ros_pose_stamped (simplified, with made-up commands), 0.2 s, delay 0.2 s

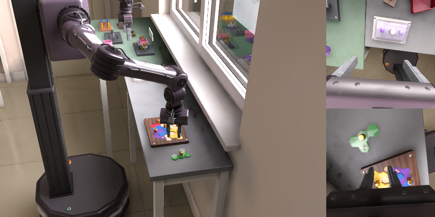R 417 -404 58, 4 9 -99, -94 34 0, 32. L 349 321 234, 0 0 -100, 0 -100 0, 110. Base. Camera 76 -1529 936, 21 82 -54, 97 -25 1
right_pose: {position: {x: 0.4172, y: -0.4036, z: 0.0580}, orientation: {x: -0.574, y: 0.817, z: 0.028, w: 0.043}}
right_gripper: {position: 0.0319}
left_pose: {position: {x: 0.3485, y: 0.3215, z: 0.2339}, orientation: {x: 1.000, y: 0.000, z: -0.001, w: 0.000}}
left_gripper: {position: 0.1100}
base: {forward: 0.0000, left: 0.0000, turn_left: 0.000}

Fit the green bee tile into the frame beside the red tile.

right_pose: {position: {x: 0.4243, y: -0.4785, z: 0.0563}, orientation: {x: -0.572, y: 0.821, z: -0.002, w: 0.001}}
left_pose: {position: {x: 0.3488, y: 0.3214, z: 0.2338}, orientation: {x: 1.000, y: 0.000, z: 0.000, w: 0.000}}
